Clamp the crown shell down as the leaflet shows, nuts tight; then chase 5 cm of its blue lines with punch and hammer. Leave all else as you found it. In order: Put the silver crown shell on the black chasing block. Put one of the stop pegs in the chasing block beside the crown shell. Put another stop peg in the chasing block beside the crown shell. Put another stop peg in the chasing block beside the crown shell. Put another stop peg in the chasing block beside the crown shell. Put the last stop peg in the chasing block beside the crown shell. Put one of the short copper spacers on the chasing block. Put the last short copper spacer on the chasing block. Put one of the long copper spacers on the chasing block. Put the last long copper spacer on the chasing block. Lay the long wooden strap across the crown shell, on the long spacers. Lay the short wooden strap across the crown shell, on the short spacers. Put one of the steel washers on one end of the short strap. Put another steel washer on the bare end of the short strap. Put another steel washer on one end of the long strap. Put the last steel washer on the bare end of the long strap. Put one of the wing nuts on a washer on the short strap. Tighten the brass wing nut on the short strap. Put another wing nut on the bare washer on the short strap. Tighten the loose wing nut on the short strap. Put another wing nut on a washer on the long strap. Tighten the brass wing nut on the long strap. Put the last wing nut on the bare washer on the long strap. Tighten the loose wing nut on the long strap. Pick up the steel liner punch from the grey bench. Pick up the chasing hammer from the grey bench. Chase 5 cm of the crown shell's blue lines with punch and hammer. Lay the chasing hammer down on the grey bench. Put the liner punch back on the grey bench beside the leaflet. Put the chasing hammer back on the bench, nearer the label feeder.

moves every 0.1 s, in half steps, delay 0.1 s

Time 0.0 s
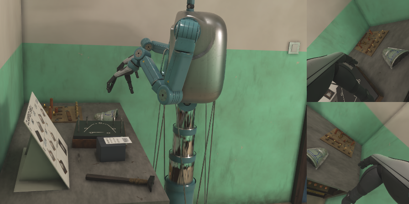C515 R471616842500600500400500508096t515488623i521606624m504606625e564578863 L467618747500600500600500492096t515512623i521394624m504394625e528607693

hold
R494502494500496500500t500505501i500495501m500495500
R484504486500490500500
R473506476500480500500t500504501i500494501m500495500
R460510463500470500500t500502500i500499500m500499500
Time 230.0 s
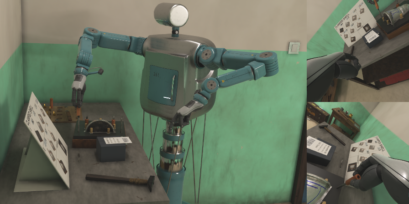C515 R424623687499600498483498401009t516532625i522557625m505556625e422556782 L543635650500600500587500549000t533422595i529390621m505460564e631561677

R500506500
R500506500
R500506500
R500502500
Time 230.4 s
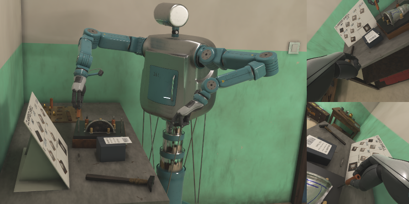C515 R424625687500600498483498401009t516532625i522557625m505556625e422557782 L543635650500600500587500549000t533422595i529390621m505460564e631561677

hold
hold
Rt500513496i499492497
hold
R500506500
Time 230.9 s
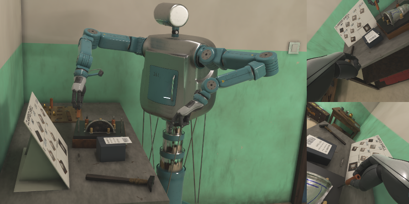C515 R424625687499600498483498401009t516532624i521558625m505556625e422557782 L543635650500600500587500549000t533422595i529390621m505460564e631561677

R500516500
R500526500
R500530500
R500536500
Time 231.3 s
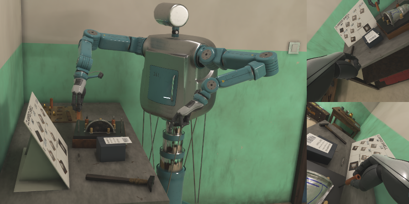C515 R424627687499600498483498401009t515533624i521558625m505556625e422558781 L543635650500600500587500549000t533422595i529390621m505460564e631561677

R500534500
R500536500
R500536500
R500534500e503512491
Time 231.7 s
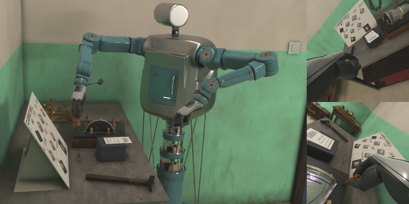C515 R424636687500600498483498401009t515533624i521558625m505556625e422563780 L543635650500600500587500549000t533422595i529390621m505460564e631561677

R500532500
R500526500
R500524500
R500516500
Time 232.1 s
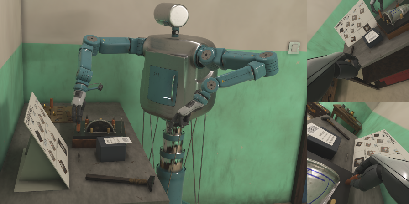C515 R424643687500600498483498401009t515533624i521558625m505556625e422566778 L543635650500600500587500549000t533422595i529390621m505460564e631562677

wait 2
Rt500507498i499495498m500497499
Rt500501500i500499500m500499500
Rt500499500i500501500m500501500
Rt500499500i500501500m500502500
Rt500498500i500502500m500502500
Rt500498500i500503500m500503500
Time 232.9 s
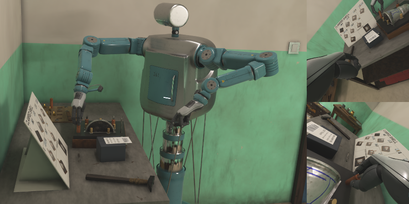C515 R424644687499600498483498401013t515530625i521559625m504558625e423567778 L543635650500600500587500549000t533422595i529390621m505460564e631562677

Rt500494500i500508500m500509500
Rt500496500
R500500500m500506500
hold
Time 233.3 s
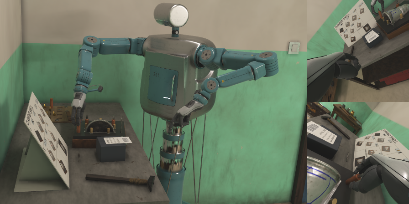C515 R424644687499600498483498401025t515526625i521566625m504565625e423567778 L543635650500600500587500549000t533422595i529390621m505460564e631562677

hold
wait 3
R500480500t500497500i500503500m500503500
R500454500
R497426501500502500500t500498500
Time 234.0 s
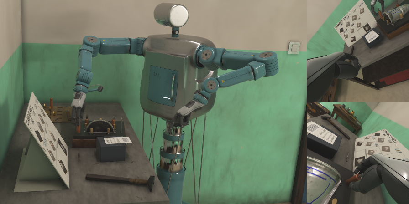C515 R424643687499600498483498401028t515525625i521568625m504568625e422566778 L543635650500600500587500549000t533422595i529390621m505460564e631562677

R490414509500504500500e495446520
R463432532500514500500e488454540
R438466557503526499500e482474557
R422494570503532499500e481488561
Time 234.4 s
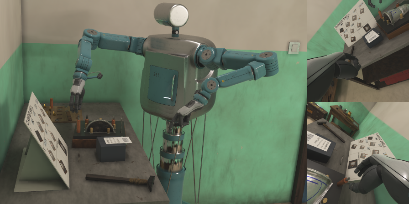C515 R422628689499600498480498402032t515523625i521571625m504570625e421557784 L543635650500600500587500549000t533422595i529390621m505460564e631561677

R417506573500534500500
R417512573500534500500
R417512573500534500500
R417514575502534501500e491504550
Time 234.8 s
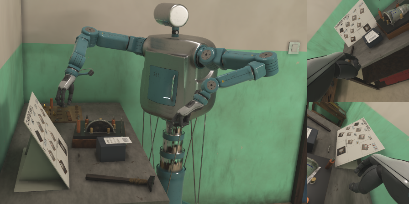C515 R403627705499600498455498411032t515523625i521571625m504570625e417556797 L543635650500600500587500549000t533422595i529390621m505460564e631561677

R417514575503536499500e494504547
R419512573500536500500e495508545
R420514576500536500500e496508541
R424514579500536500500e498506542
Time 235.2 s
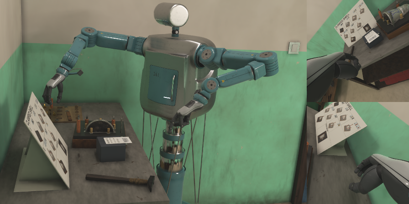C515 R388629719500600499436499423032t515523625i521571625m504570625e415558808 L543635650500600500587500549000t533422595i529390621m505460564e631561677

R429512583500536500500
R436514586502538501500
R442514588502538501500
R451514591500538500500e504520550
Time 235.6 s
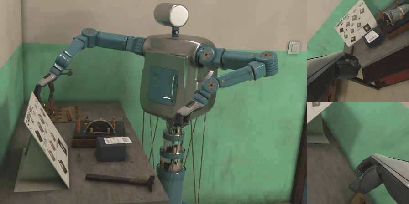C515 R370633738499600499416499446032t515523625i521571625m504570625e415560817 L543635650500600500587500549000t533422595i529390621m505460564e631561677

R457514593500538500500
R464514596502538501500
R471514596502538501500
R479514596500538500500
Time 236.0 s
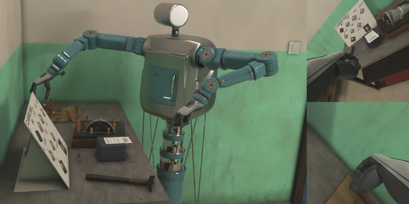C515 R360636758499600500404499471032t515523625i521571625m504570625e416563827 L543635650500600500587500549000t533422595i529390621m505460564e631561677

R485514598501538498500
R492514601501538498500
R497514601500538500500
R501514600500540500500
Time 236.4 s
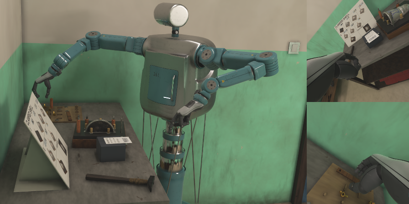C515 R357639779500600500400500499032t515523625i521571625m504570625e419566838 L543635650500600500587500549000t533422595i529390621m505460564e631561677

R503514601502540501500
R502514603503538499500
R502514603501538498500
R502516598500536500500
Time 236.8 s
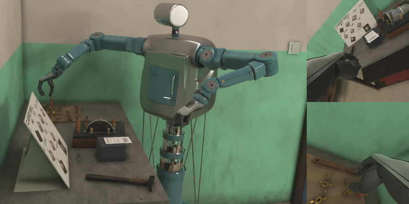C515 R357642801500600500404500528032t515523625i521571625m504570625e423568849 L543635650500600500587500549000t533422595i529390621m505460564e631561677

R501520589500534500500
R500528561500524500500
R500534532501512498500
R500524511
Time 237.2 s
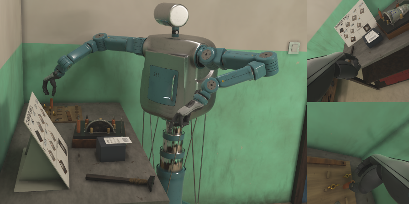C515 R357646819500600499413500550032t515523625i521571625m504570625e427569855 L543635650500600500587500549000t533422595i529390621m505460564e631561677

R501510503
hold
hold
hold
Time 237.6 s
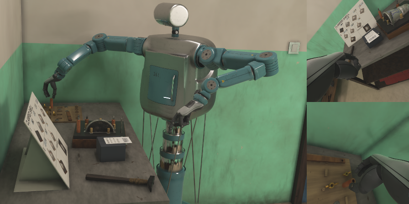C515 R357649821501600500414501551032t515523625i521571625m504570625e427570854 L543635650500600500587500549000t533422595i529390621m505460564e631561677

R501514498501500503500t500507500i500496500m500495500
R503528499
R504530501t500506500i500496500m500495500
R504524501t500505500i500496500m500495500
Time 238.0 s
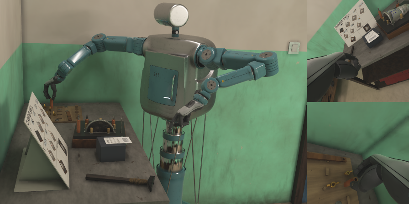C515 R358652820500600500414500551024t515528625i521568625m504567625e426570853 L543635650500600500587500549000t533422595i529390621m505460564e631561677

R502516501t500505500i500496500m500495500
R500508500t500505500i500496500m500495500
Rt500506500i500496500m500495500
Rt500500499i500496500m500499499
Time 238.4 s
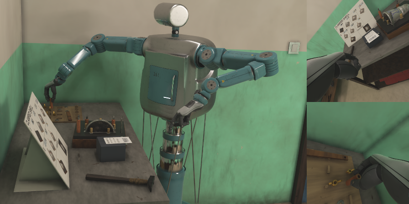C515 R358656820500600500414500551013t515533625i521562625m504561626e425571852 L543635650500600500587500549000t533422595i529390621m505460564e631561677

Rt500500499i500495500m500500499
Rt500505499i500499500m500498499
Rt501511498i500498499m500496500
Rt501514496i499496498m500495499
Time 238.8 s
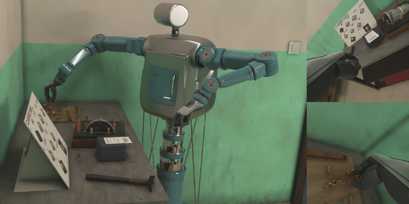C515 R358656821500600500414500551012t515533625i521560626m504560625e425571852 L543635650500600500587500549000t533422595i529390621m505460564e631561677

hold
Ri499495498
Ri500494498
R500490500t500511497
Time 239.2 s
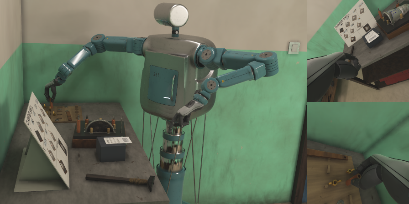C515 R358656821500600500414500551010t516536624i521560625m504560626e425571852 L543635650500600500587500549000t533422595i529390621m505460564e631561677

R500470500m500494498
R499448485499498502500
R499434460499494502500i499493498m500494497
R498440432500490500500t500513496m501494497
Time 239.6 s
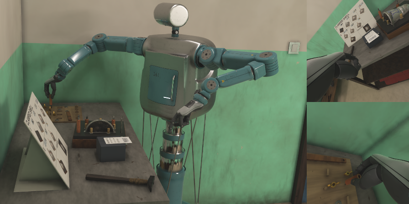C515 R358650820499600500414499551009t516536625i521560625m504560626e427570854 L543635650500600500587500549000t533422595i529390621m505460564e631561677

R498458408501486498500t500514495i499492497
R497474393500484500500e469484445
R496478391500482500500e466482433
R498478391500482500500
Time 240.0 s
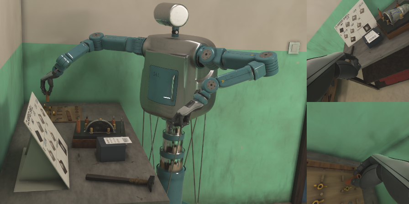C515 R358640799499600500409499541009t516536625i521560625m504560626e422568847 L543635650500600500587500549000t533422595i529390621m505460564e631561677

R500478392500484500500
R502478391499484502500
R506478392499482502500
R514478393500482500500
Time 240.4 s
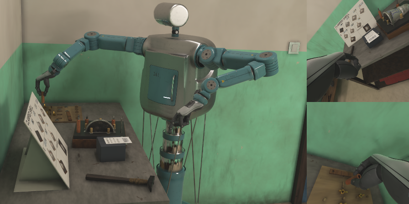C515 R358635775499600500404499529009t516536625i521560625m504560626e417565832 L543635650500600500587500549000t533422595i529390621m505460564e631561677

R524478394500484500500e490486431
R536478398499484502500e493482434
R547478402499484502500
R559478410500484500500
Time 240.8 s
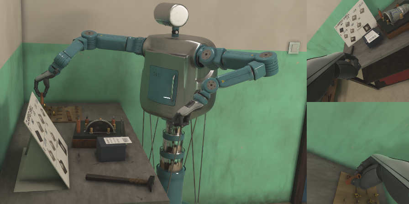C515 R363631756498600500402498518009t516536625i521560625m504560626e414563817 L543635650500600500587500549000t533422595i529390621m505460564e631561677

R568478416498484499500
R577480425498486499500e503488456
R585484432500486500500e504486457
R591484439500486500500e506484460
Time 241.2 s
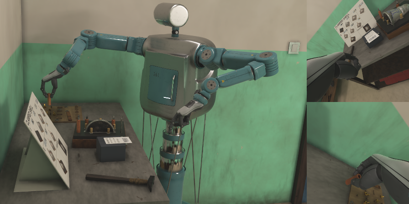C515 R379627736498600499400498506009t516536625i521560625m504560626e415561807 L543635650500600500587500549000t533422595i529390621m505460564e631561677

R595486446500488500500e507484462
R599486452501490498500
R601486455501490498500t499513496m500493497
R601488455500490500500
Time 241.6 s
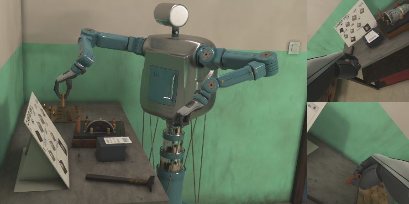C515 R400623725498600499400498497009t516536625i521560625m504560626e416558798 L543635650500600500587500549000t533422595i529390621m505460564e631561677

R601486455500490500500e518488443
R600486457500490500500e520488441
R598486456500490500500e527488435
R601488455501490498500e529494436
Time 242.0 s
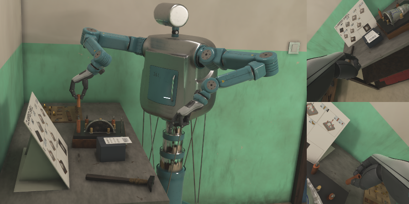C515 R421621716498600499401497490009t515536625i521560625m504560626e420556786 L543635650500600500587500549000t533422595i529390621m505460564e631562677

R601486455501490498500e537492430
R601488455500490500500e541492432
R599486454500490500500
R601486455501490498500
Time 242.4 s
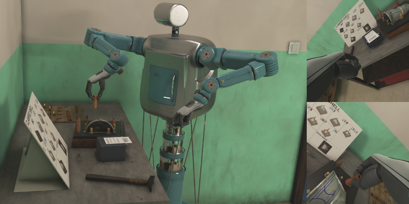C515 R443618706498600499402497482009t515536625i521560625m504560626e427554772 L543635650500600500587500549000t533422595i529390621m505460564e631561677

R601486455500488500500
R600488457500490500500e560498438
R595492457498490499500e565498440
R576502465498492499500e552510455
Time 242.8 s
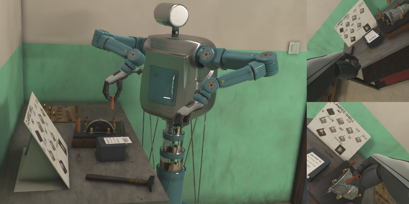C515 R464616697498600499403498475009t515536625i521560625m504560626e439554758 L543635650500600500587500549000t533422595i529390621m505460564e631562677

R545520480e529532472
R520526492500498500500e508536488
hold
hold
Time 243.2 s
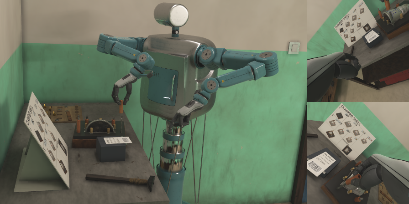C515 R473619693498600499404498472009t515535625i521560625m504560626e447559751 L543635650500600500587500549000t533422595i529390621m505460564e631561677

hold
R500500500
hold
R502504501
R504508501502500501500
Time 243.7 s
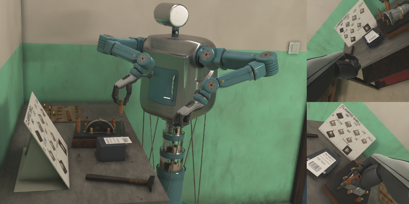C515 R473619693498600498404498472009t515535625i521560625m504560626e447559751 L543635650500600500587500549000t533422595i529390621m505460564e631561677

R504512501504500501500e503512497
R504512501504500501500e506516494
R504508501e501518498
R502504501e501518498
